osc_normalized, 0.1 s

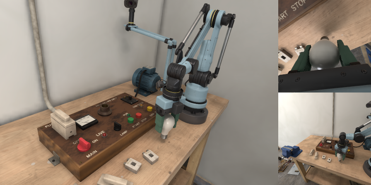R 281 8 963, 0 0 -100, -95 31 0, 60. Camera 784 238 1340, -73 -54 -42, -62 78 9

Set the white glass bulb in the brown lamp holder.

[0.015, -0.045, 0.122, 0.000, 0.000, 0.085, -0.23]
